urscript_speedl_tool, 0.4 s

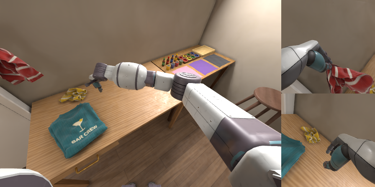R -323 565 554, -5 100 6, -68 -8 73, 36, tips 21 30 154, 30 86 155, 6 86 154. L -668 184 456, -5 88 46, 11 47 -88, 0, tips 22 -48 154, 32 -61 154, 7 -59 154. Base. Head 0 49. Camera 1546, 0 75 66, 100 0 0

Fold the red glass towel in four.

speedl(in_tool([0.000, 0.000, 0.000, 0.00, 0.00, 0.00]), a=5) # right
rq_move(179) # right
set_thumb([0.000, 0.000, 0.000]) # right
set_index([0.000, 0.000, 0.000]) # right
set_middle([0.000, 0.000, 0.000]) # right
speedl(in_tool([0.000, 0.000, 0.000, 0.00, 0.00, 0.00]), a=5) # left
rq_move(255) # left
set_thumb([0.000, 0.000, 0.000]) # left
set_index([0.000, 0.000, 0.000]) # left
set_middle([0.000, 0.000, 0.000]) # left
set_base([0.010, -0.057, 0.081])
set_head([0.00, 0.00])
